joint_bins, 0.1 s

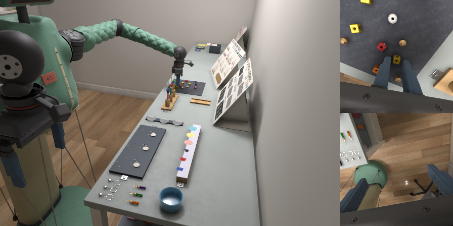R joints 18 109 -5 123 112 -91 30, 507 -538 1192, 0 0 -100, 0 -100 0, 110. L joints 74 93 -85 111 -93 79 33, 560 666 898, 0 0 -100, 25 -97 0, 21. Torso joints 654. Base. Camera 834 -859 1526, -18 86 -48, 97 23 4

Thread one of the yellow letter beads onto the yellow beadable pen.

128 128 128 128 128 128 128 255 128 128 128 128 128 128 129 50 128 128 128 128
